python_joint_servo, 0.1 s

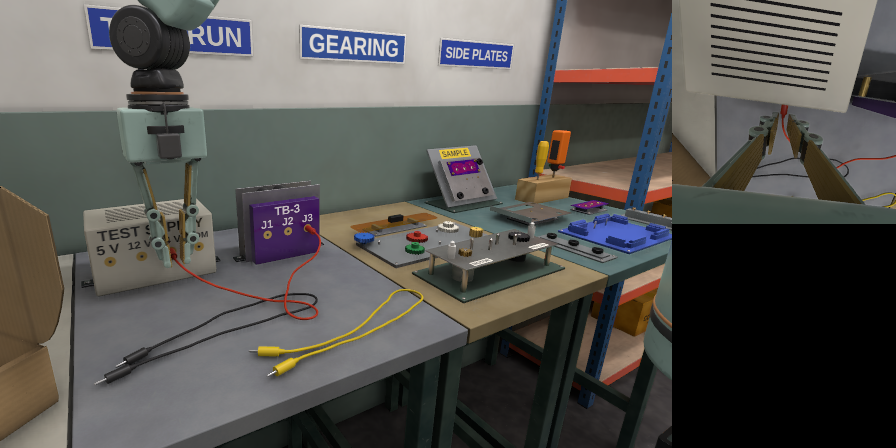R joints 40 60 80 1 41 49, 740 -589 79, 0 1 -100, -100 0 0, 22. Torso joints 225. Base. Camera 841 133 355, -48 -82 -31, -86 50 1
arm.servo_j([0.696, 1.040, 1.388, 0.014, 0.719, 0.864])
arm.gripper.move(0.022)
torso.move(0.225)
base.move(0.000, 0.000, 0.000)

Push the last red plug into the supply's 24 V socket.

arm.servo_j([0.693, 1.022, 1.396, 0.002, 0.724, 0.859])
